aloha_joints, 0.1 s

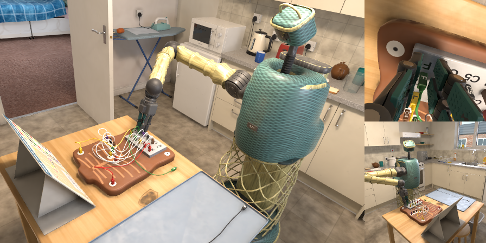R joints 150 84 25 132 -100 -70 41, 566 -422 83, 29 3 -96, -11 99 0, 19. Torso joints 513. Base. Camera 1241 535 846, -61 -60 -51, -75 65 12
[2.611, 1.459, 0.443, 2.298, -1.749, -1.214, 0.718, 0.17, 0.513, 0.000, 0.000, 0.000]

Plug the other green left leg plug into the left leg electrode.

[2.632, 1.444, 0.457, 2.294, -1.701, -1.246, 0.712, 0.17, 0.513, 0.000, 0.000, 0.000]
